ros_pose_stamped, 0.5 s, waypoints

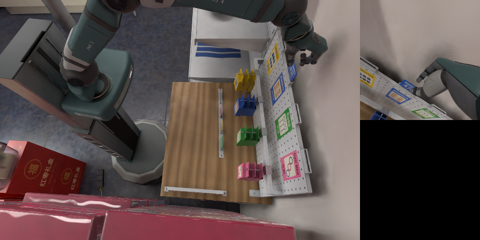R 751 155 491, 2 9 -100, 100 9 3, 8, tips 15 30 125, 16 64 125, 7 43 74. Base. Camera 512 -317 981, -16 38 -91, 97 22 -7
pose: {position: {x: 0.7505, y: 0.1547, z: 0.4913}, orientation: {x: -0.674, y: -0.737, z: -0.040, w: 0.020}}
gripper: {position: 0.0081}
thumb: {thumb_x: 0.0154, thumb_y: 0.0303, thumb_z: 0.1246}
index: {index_x: 0.0155, index_y: 0.0636, index_z: 0.1254}
middle: {middle_x: 0.0066, middle_y: 0.0431, middle_z: 0.0740}
base: {forward: 0.0000, left: 0.0000, turn_left: 0.000}

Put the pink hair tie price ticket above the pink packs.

pose: {position: {x: 0.6275, y: 0.1486, z: 0.4494}, orientation: {x: -0.674, y: -0.737, z: -0.040, w: 0.021}}
gripper: {position: 0.0084}
thumb: {thumb_x: 0.0154, thumb_y: 0.0304, thumb_z: 0.1246}
index: {index_x: 0.0155, index_y: 0.0637, index_z: 0.1255}
middle: {middle_x: 0.0066, middle_y: 0.0428, middle_z: 0.0737}
base: {forward: 0.0003, left: 0.0000, turn_left: 0.000}
